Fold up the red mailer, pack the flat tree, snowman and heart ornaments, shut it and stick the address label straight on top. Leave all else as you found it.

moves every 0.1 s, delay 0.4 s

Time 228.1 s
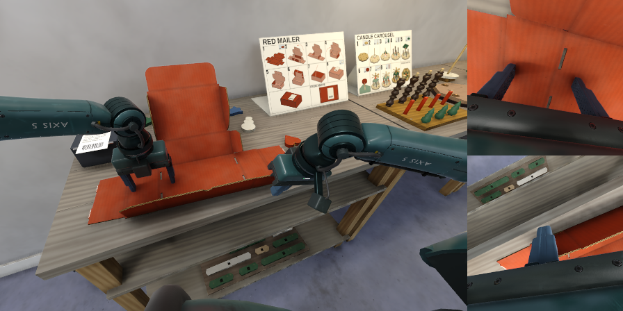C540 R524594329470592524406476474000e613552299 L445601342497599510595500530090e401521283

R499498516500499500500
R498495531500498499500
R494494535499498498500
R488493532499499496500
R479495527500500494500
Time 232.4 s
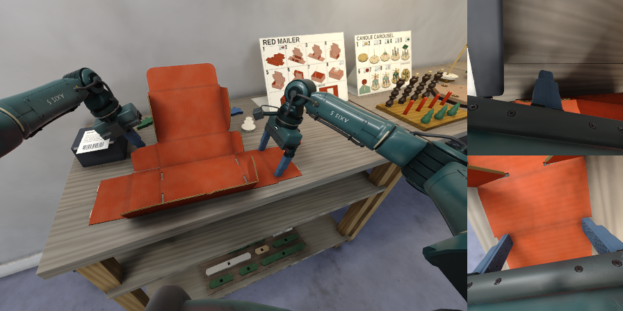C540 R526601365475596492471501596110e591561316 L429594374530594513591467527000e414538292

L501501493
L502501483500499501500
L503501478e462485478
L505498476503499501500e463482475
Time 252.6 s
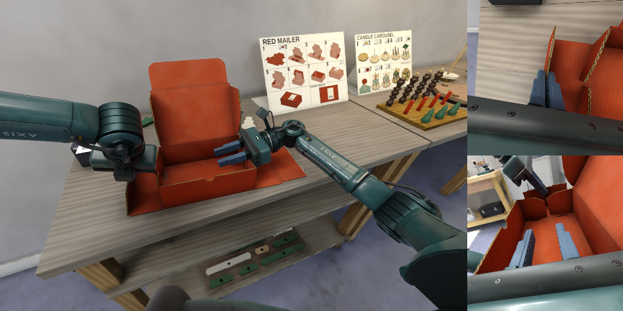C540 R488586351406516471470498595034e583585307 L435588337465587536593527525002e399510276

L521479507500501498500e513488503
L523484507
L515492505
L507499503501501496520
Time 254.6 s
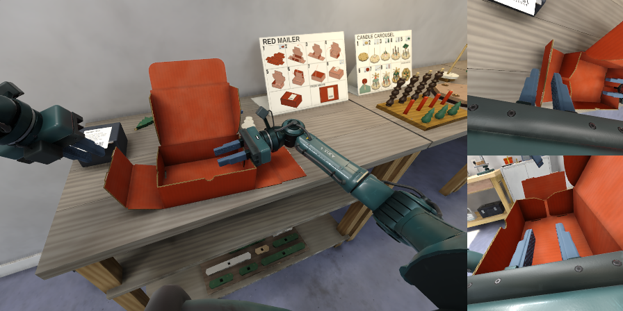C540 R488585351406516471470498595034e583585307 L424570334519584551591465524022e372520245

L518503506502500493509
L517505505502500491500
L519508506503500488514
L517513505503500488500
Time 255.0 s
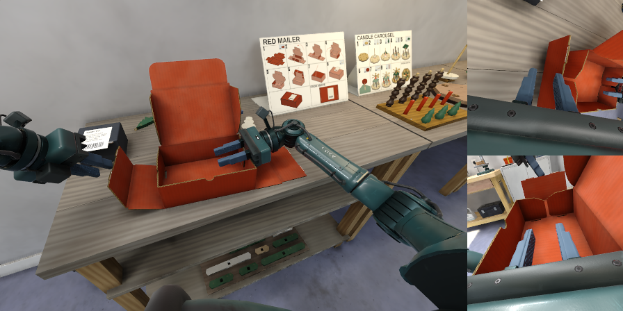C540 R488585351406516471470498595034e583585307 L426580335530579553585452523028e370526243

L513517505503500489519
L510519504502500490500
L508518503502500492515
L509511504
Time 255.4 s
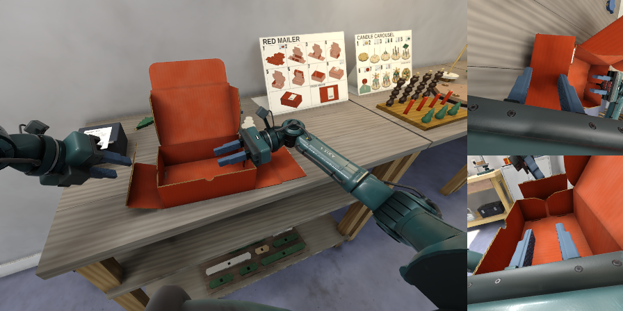C540 R488585351406517471470498595035e583585307 L434582337541572557577440521045e370529245

L512502504499501502489e506492513
L514495504498501506500e508485516
L513491504497500509483e508485515
L513491504496500512500e512484520
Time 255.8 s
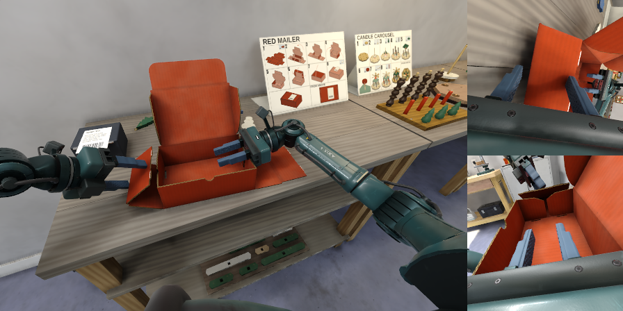C540 R488585351406517471470498595035e583585307 L439588338550563559568429519069e370535247

L514492504496500515500e516479523
L516493505495500516500
R499512497 L517495505495500518500
L517498506495500521500
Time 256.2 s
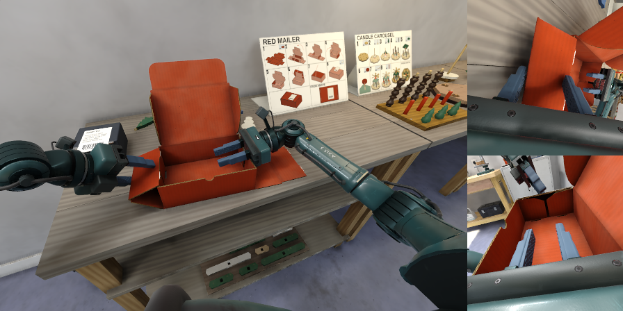C540 R488585351406517471470498595034e583585307 L444587340546567558572433519054e373531252

L517500506494500521500
L511501504496500513500
hold
hold
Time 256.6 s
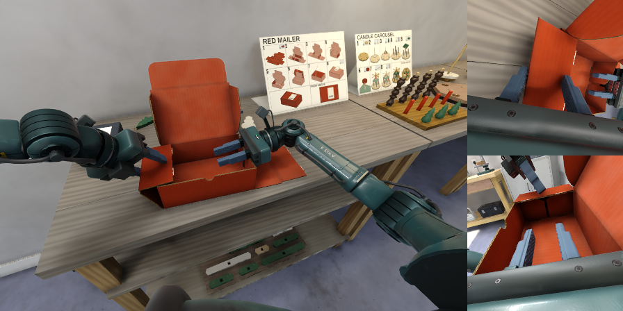C540 R488585351406517471470498595034e583585307 L451584341528580553586454523054e382521264

L500500501500500500500
hold
L500502501499500501500
L502507502498500507500
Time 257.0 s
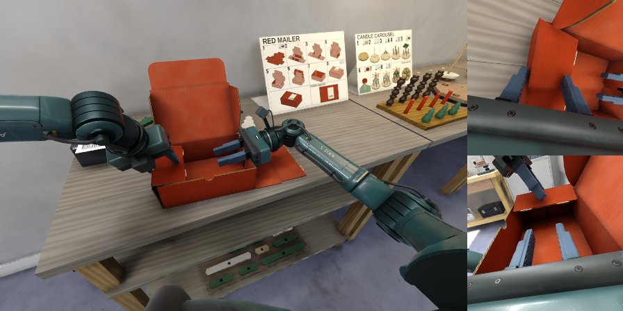C540 R487585351406516470470498595034e583585307 L456584343511587548593474525054e392515273

L503513502497500512496
L502515502496500513500
L500514501496500512490
L498516500497500509500
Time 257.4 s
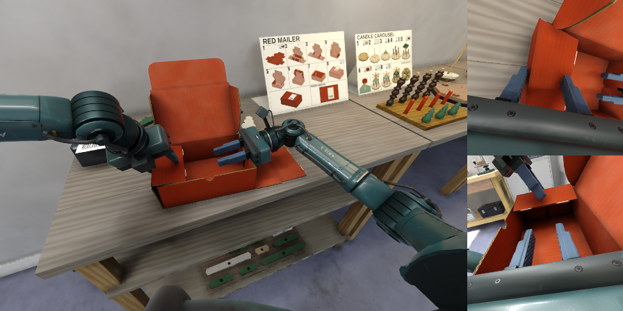C540 R487585351406516471470498595034e583585307 L456584343510587548593475525054e392515273

L498519500498500506494
L498518500498500504495
L498517500499500501494
L494513500e498503500
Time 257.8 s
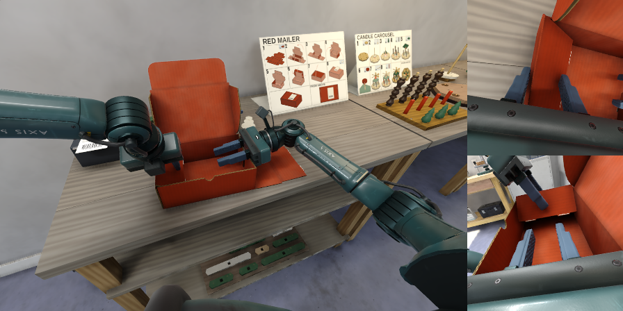C540 R487585351406516470470498595034e583585307 L456589343494590544596494526043e401513280

L490510499500500500472
L491507499
L494503500
L497501501
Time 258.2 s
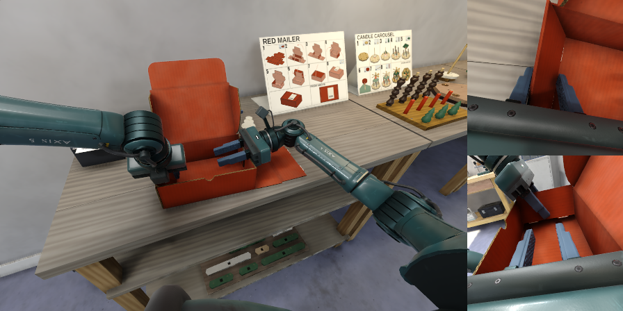C540 R487585351406516471470498595034e583585307 L455595343488590542596500526037e404515282

L499500501
hold
hold
hold
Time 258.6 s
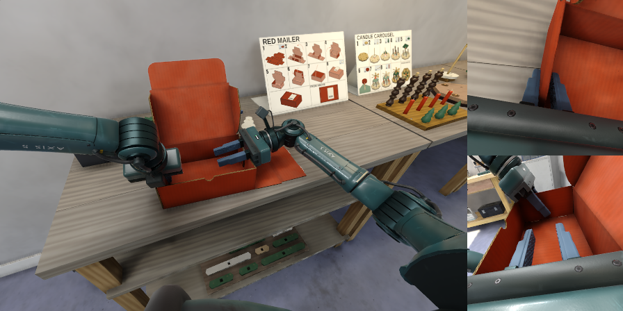C540 R487585351406516470470498595034e583585307 L453597342488589543596500527016e403515282

hold
hold
L501509501
L501517501
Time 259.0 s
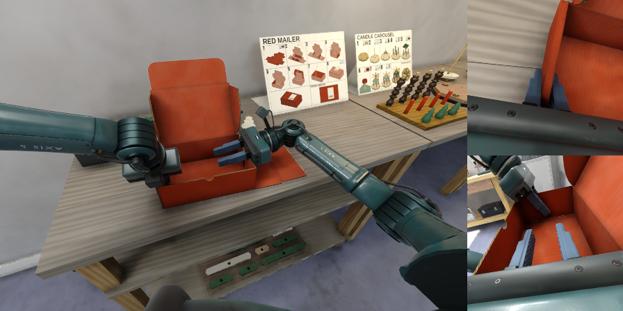C540 R488585351406516470470498595034e583585307 L452596342488589543596500527012e402515281

L501519501
L501518501
L501511501
L501503501
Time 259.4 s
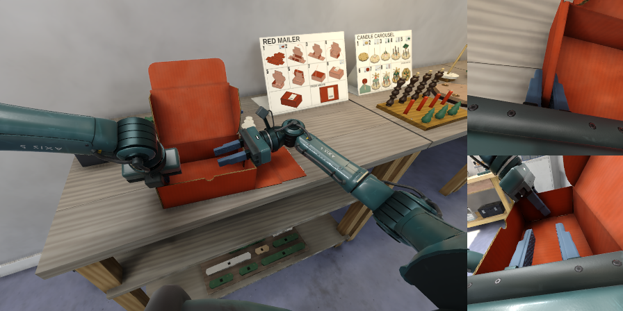C540 R488585351406516471470498595034e583585307 L452597342488589543596500527010e402515282

L502500501
L502499502
hold
hold
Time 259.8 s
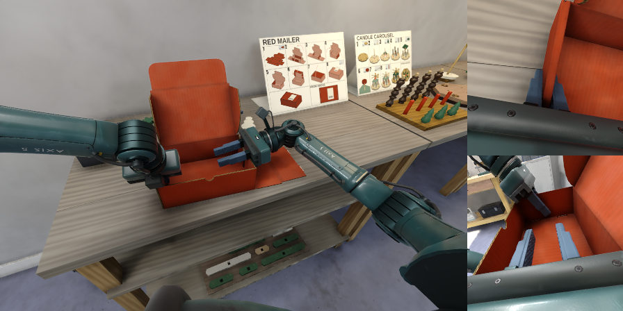C540 R487585351406516470470498595034e583585307 L452597342487589544596500527010e402516282

hold
L502506501
L502512501
L502517501
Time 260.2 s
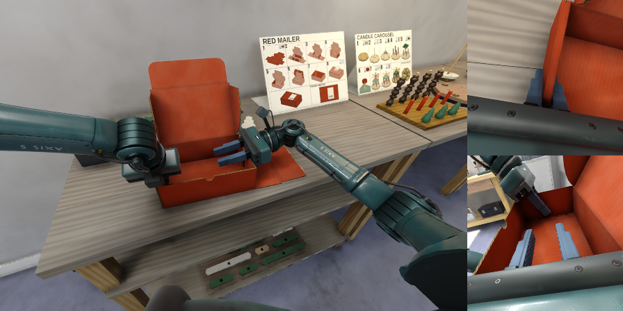C540 R488585351406517470470498595034e583585307 L452597342488589543596501527009e402515281

L502523501
L502524501
L502523501
hold
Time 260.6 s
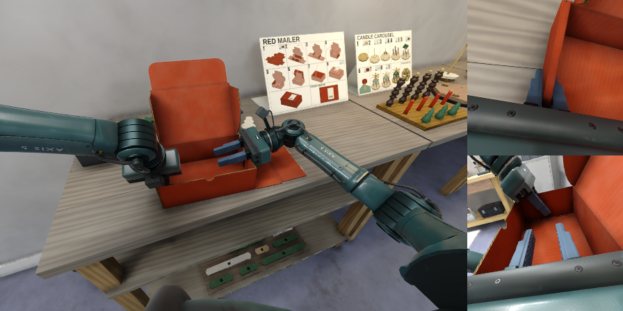C540 R488585351406516471470498595034e583585307 L452597342488589543596500527009e402516282

hold
hold
hold
L502523501
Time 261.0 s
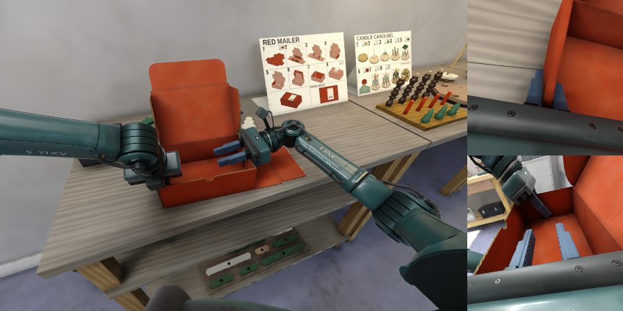C539 R487585352406516470470498595034e582585308 L452599343487589544596501527009e402517283

L502525501
hold
L502525502
L502525502
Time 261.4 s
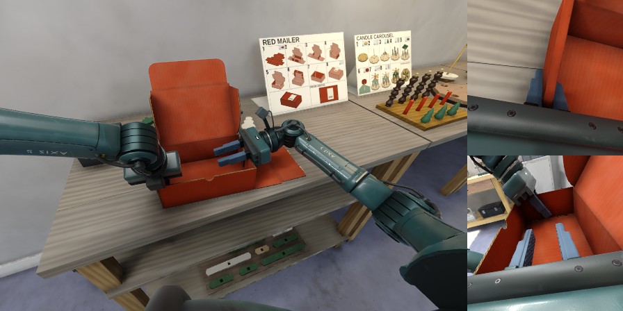C539 R487585351406516470470498595034e582585308 L452599343487589543596501527009e402517283

hold
L502525502
hold
hold
L501525501499501499496
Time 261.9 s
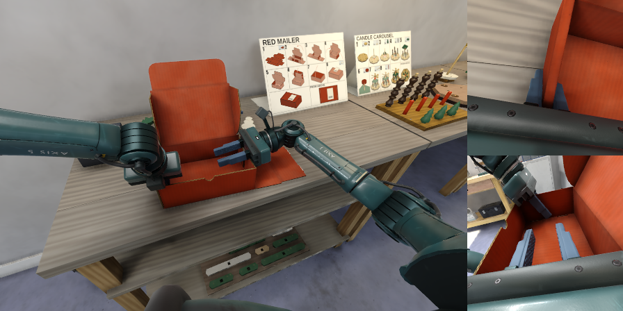C539 R487585352406516470470498595034e582585308 L452599343487589543596500527009e402517283

hold
L500526500
hold
L500526499
L499527498
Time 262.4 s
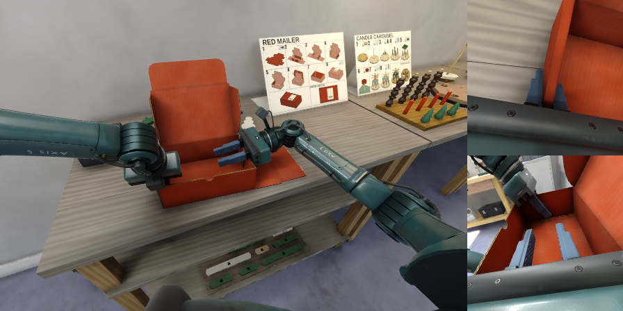C539 R487585351406516470470498595034e582585308 L452599342488590543596500527009e402518283

hold
hold
L499503502499500500500
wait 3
L500501501500500500500
hold
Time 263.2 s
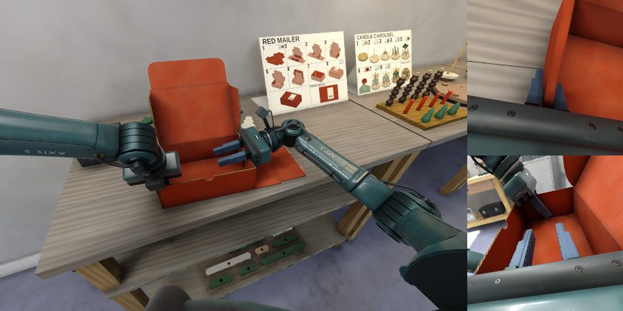C540 R487585351406516470470498595034e583585307 L452599342488590543596500527009e402517282

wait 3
L500501501500500500510
L500501501500500500504
hold
hold
L499511500
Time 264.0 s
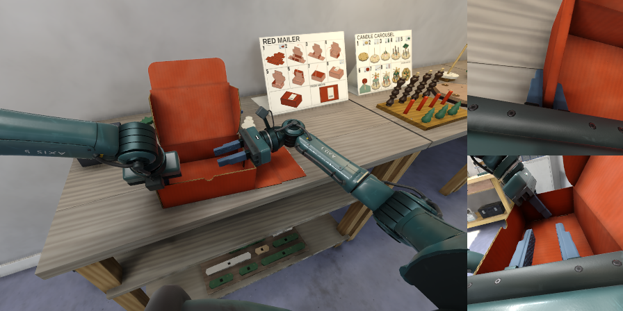C540 R487585351406516471470499595034e583585307 L452599342488590543596500527009e402517282

L499523499499500500500
L499529498
L498528498
L498527499
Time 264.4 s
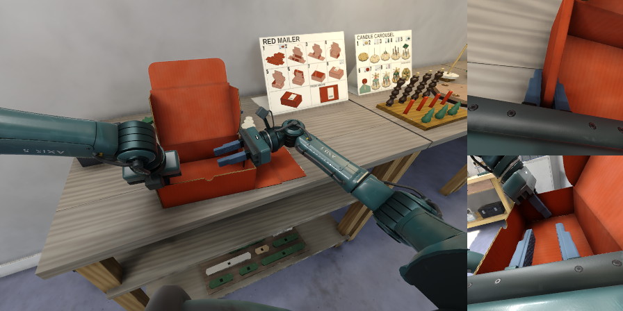C540 R487585351406516471470499595034e583585307 L452598342488590543596500527013e402517282

hold
hold
R498510498498499502504 L495519500
R498509498 L493514500
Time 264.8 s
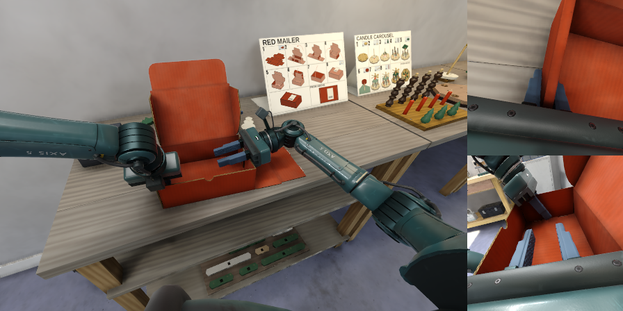C539 R487585351406516470470499595035e582585308 L452600342490591541596499527013e401518283

R498509498 L493509501
L493505501
L492508501
L490513500
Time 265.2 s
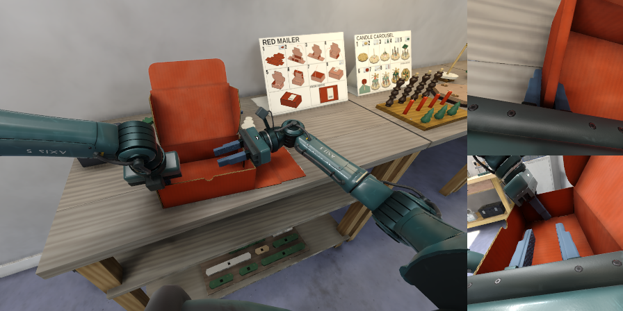C539 R487585351406516470470498595035e582585308 L452600342490591540596499527013e401518282

L490519499503501502500
L489525498
L489527497
L489527497
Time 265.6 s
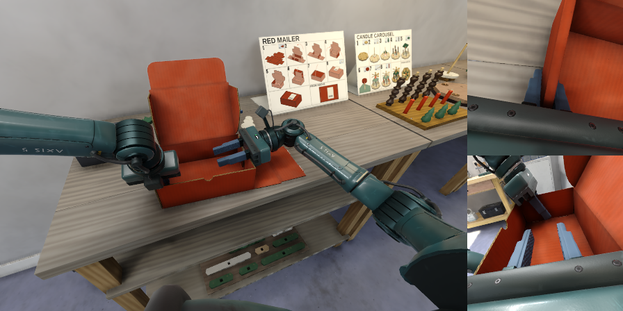C540 R487585351406516470470499595038e582585307 L452599341490591540596499527013e401518281

L489527498
hold
hold
R501496495502502497500 L491526499
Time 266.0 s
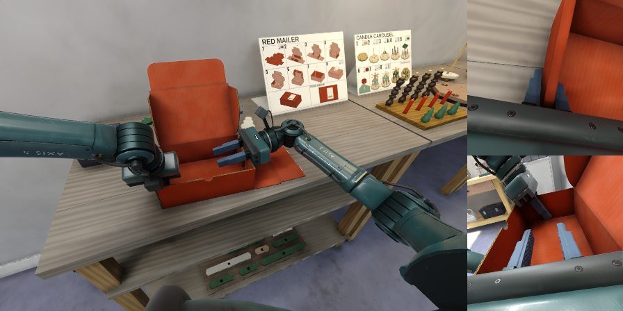C540 R487585351406515470469499595038e582585307 L451600342490591541596499527013e400518282

R503484491507503494462 L493525500
R500477488516499493500 L495524501
R496481487524493492500 L496523501
R490488491528489493500 L496523501
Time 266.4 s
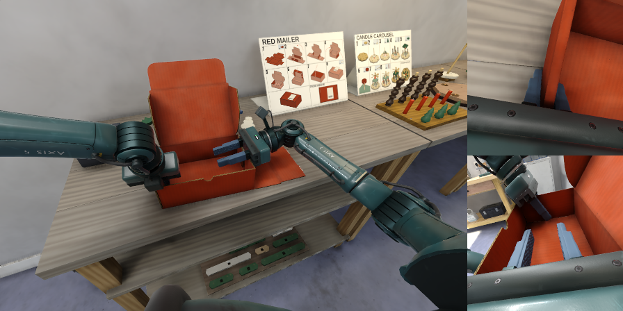C540 R487585351406515470469499595038e582585308 L451600342490591540596499527013e400519282

R487494496529487494500
R485497500529486495500
R483498500529485495500
R483499502528486495500
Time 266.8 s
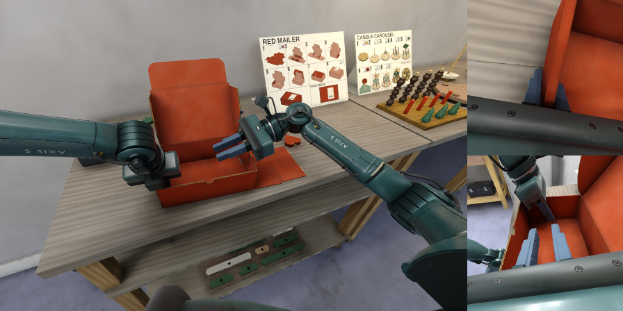C540 R487577345409533474466480592017e588579309 L452600342490591539596499526013e401519282

R483499503528486495500
R481500505527483498500
R478501507525480500500
R477502510524479500500
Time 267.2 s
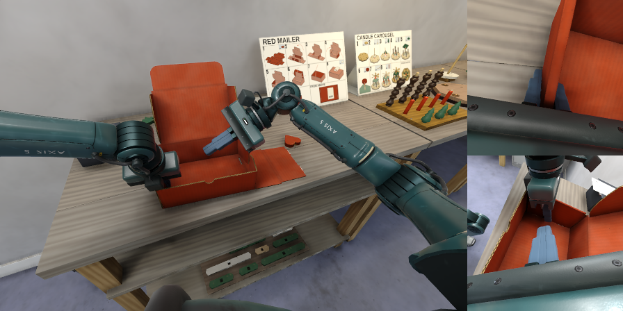C540 R481574343418552475446447565000e581573316 L452600342491591540596498526013e401519282

R477503512524478500500
R478503512524478501500
R477504511524479501500
R477506509519484500500
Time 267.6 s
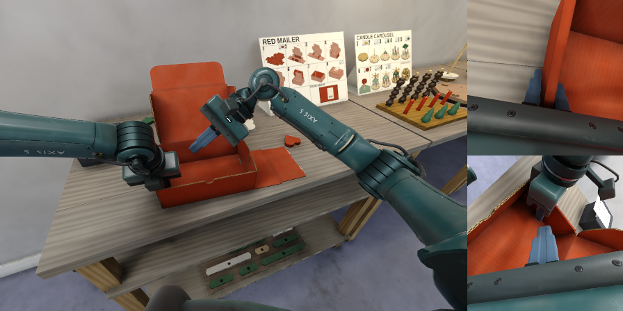C540 R473573345426564479433430523000e572569321 L452600342491591540597498526013e401519282

R477508506513489500500
R478511503506494500500
R480512501
R487508501
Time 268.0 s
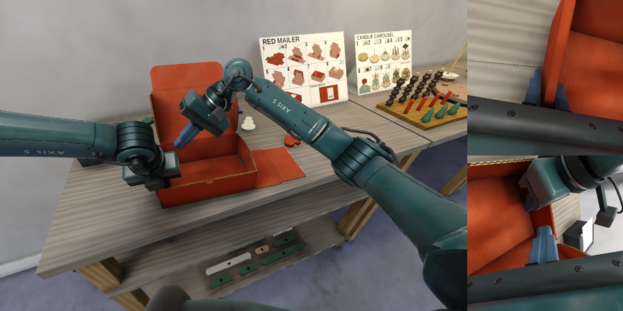C540 R463574349432571481434430473000e560565325 L452600342491591540597498526013e401519282

hold
hold
hold
hold
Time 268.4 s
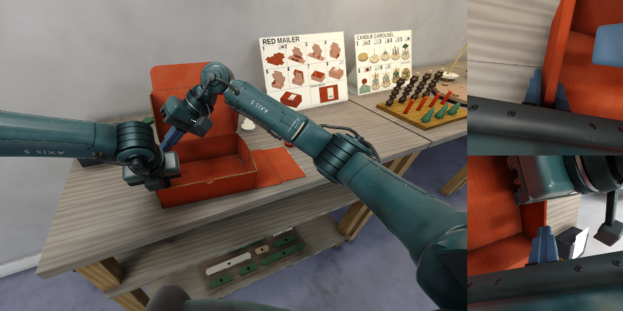C540 R454578350434573482438434457000e551563326 L452600342491591540597498526013e401519282

hold
R500503503
hold
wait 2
R497510502
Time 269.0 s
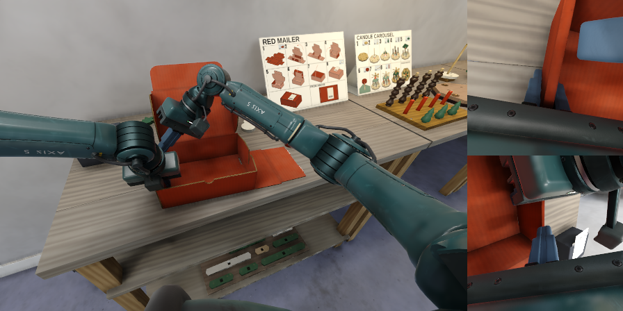C540 R453578350434573482438434458000e550564326 L452600342491591540597498526013e401519282

R495517501500501500500
R495516501
R496511501
R496509501
R495512501
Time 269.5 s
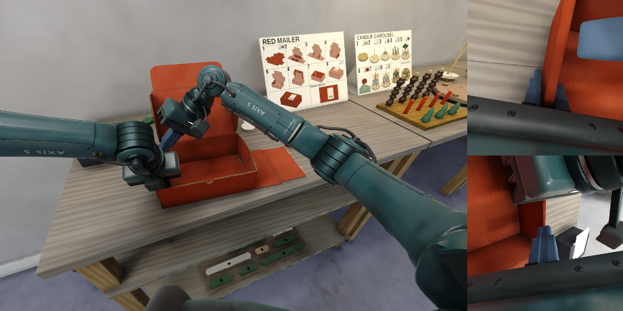C540 R452580350434573482438434458000e550564326 L452600342491591540597498526013e401519282

R494514500
R493517500
R493517500
hold
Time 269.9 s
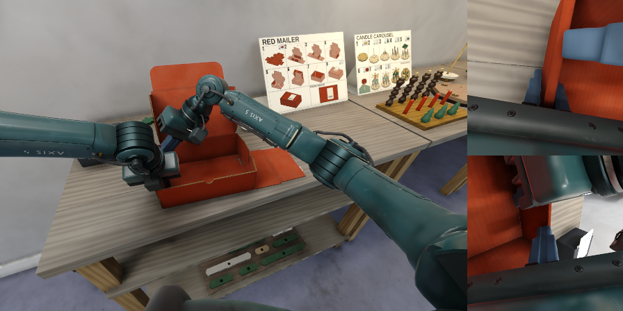C539 R451583350433573483438434458000e550566325 L452600342491591540597498526013e400519282

hold
R494515500 L497523502
R497509501 L497519502
R501501502 L498514502
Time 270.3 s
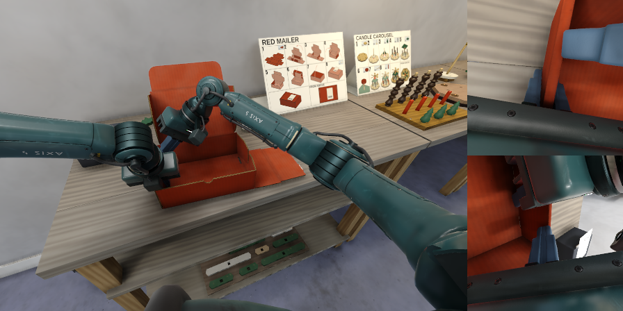C539 R451583350433572483439433458000e550567325 L451600342492591540597498526013e400519282

R503493502 L498507503
R504486502 L499501503503499503503
R503489502 L499496503
L500494503
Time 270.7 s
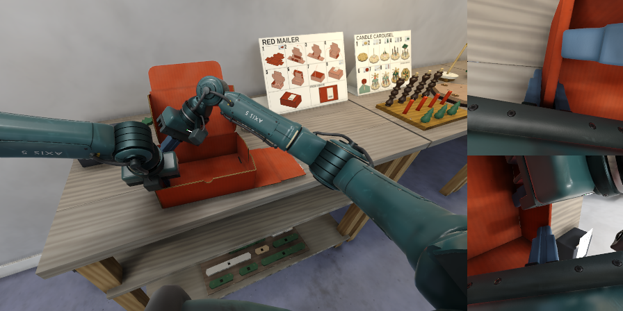C539 R451583350433572483439433458000e550566325 L452600342492591540597498525013e400519282

L500495501
hold
hold
R500501500
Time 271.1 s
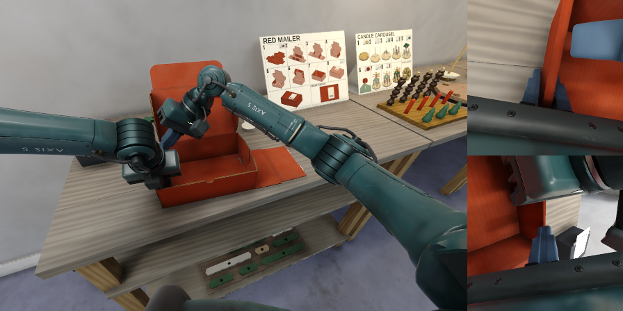C540 R453579350434573483438434458000e551563325 L452598341490591540597500526016e401517281

hold
hold
hold
hold
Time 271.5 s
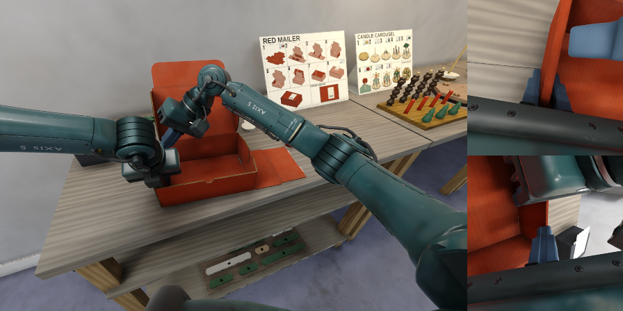C540 R453579350434573483438434458000e551563325 L452597341488590542596500526016e401517281

R500500499 L500500499
R501500498
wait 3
L500500500501500500493
hold
L500500500500500500500
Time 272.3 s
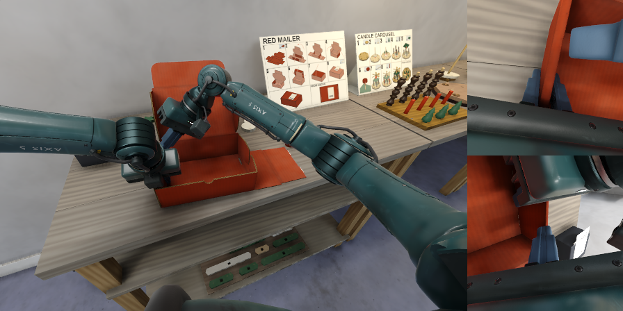C540 R453578349434573483438434458000e551563325 L452597341488590542596500526016e401517281

hold
hold
L501499500
L500498500
L500499500
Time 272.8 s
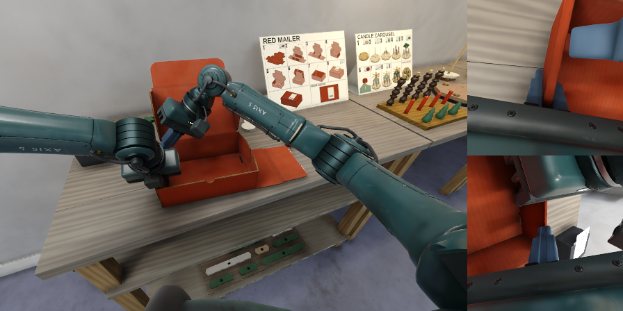C540 R453579349434573483438434458000e551563325 L452597341488590542596500526009e401517281

hold
hold
hold
L500506500
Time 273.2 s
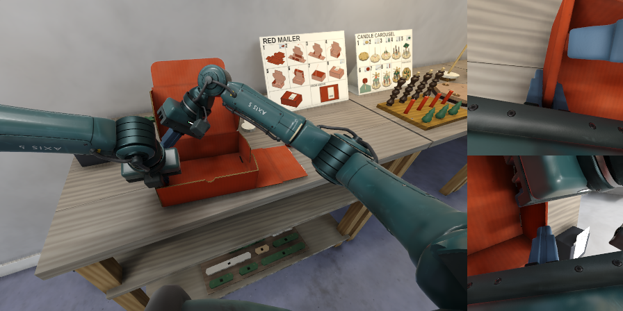C540 R453579349434573483438434458000e551563325 L452597341488590542596500526009e401516281

L500512499
L500514499e503504503
L499517499
L499520499
L499522498
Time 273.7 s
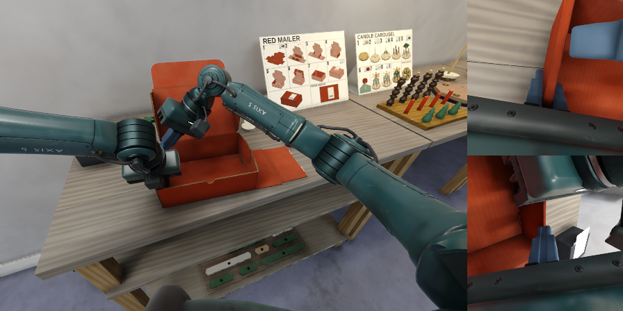C540 R453579349434573483438434458000e551564325 L452598341488590542596500526009e401517281

R499501502 L498522498
hold
hold
hold
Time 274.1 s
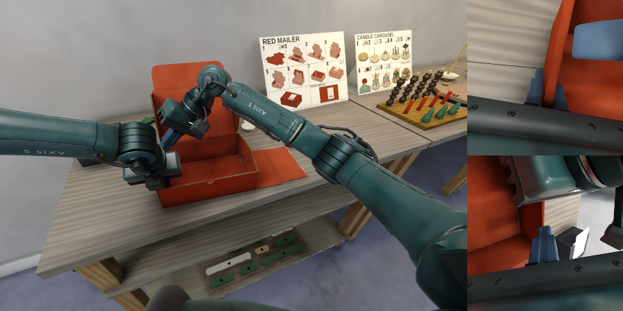C540 R453578349434573483438434458000e551564326 L452599342488590543596500526009e402517282

hold
hold
hold
hold
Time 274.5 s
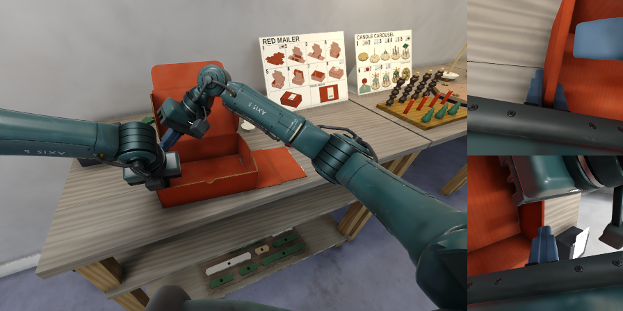C540 R453578350434573483438434458000e551563326 L452599342488590542596500526009e402517282

hold
hold
hold
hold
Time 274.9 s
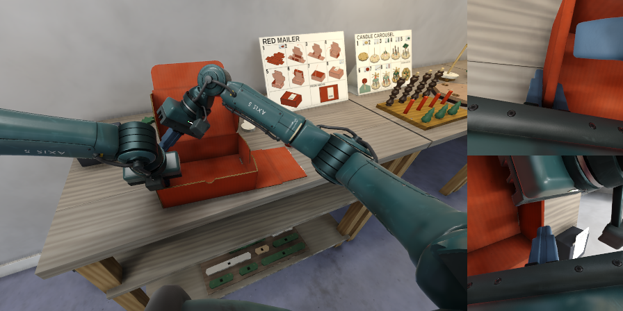C540 R453578350434573483438434458000e551563326 L452599342489590542596500527009e402517282

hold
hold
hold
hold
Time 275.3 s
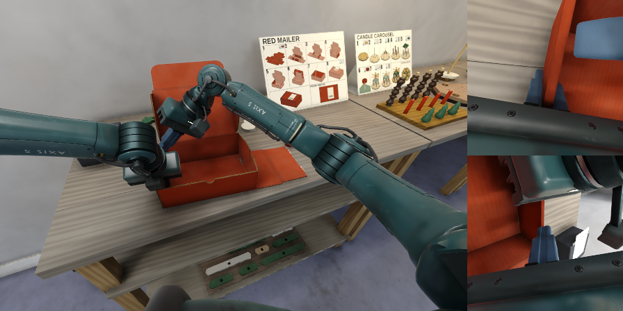C540 R453578349434573483438434458000e551563326 L452599342489590542596500527009e402517282

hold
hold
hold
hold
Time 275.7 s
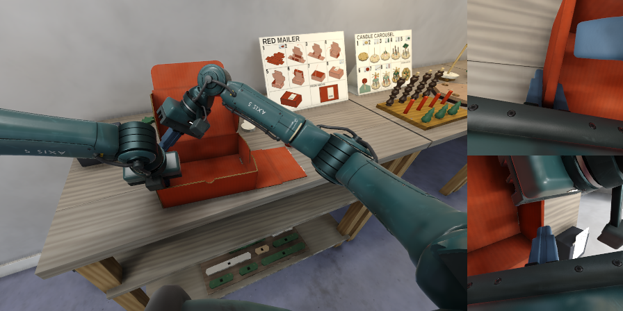C540 R453578349434573483438434458000e551563326 L452599342489590542596500527009e402517282

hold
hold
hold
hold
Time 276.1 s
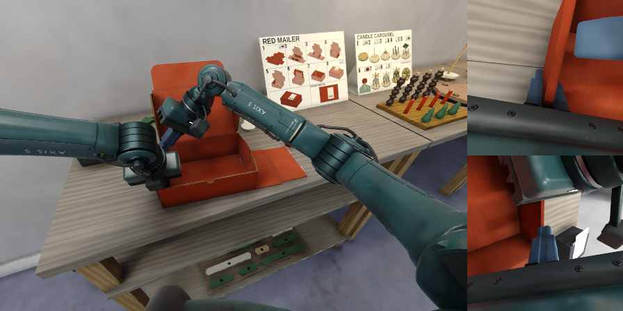C540 R453578349434573483438434458000e551563326 L452599342489590542596500527009e402517282

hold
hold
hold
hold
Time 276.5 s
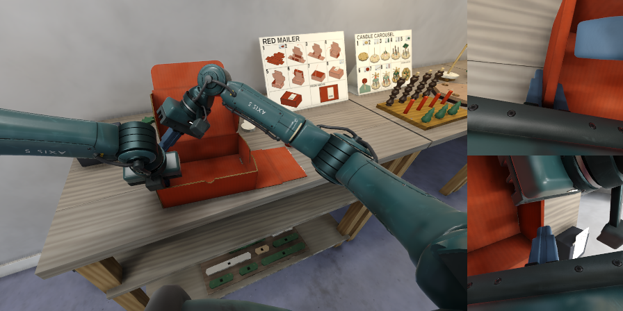C540 R453578349434573483438434458000e551563326 L452599342489590541596500527009e402517282

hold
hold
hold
R497509501
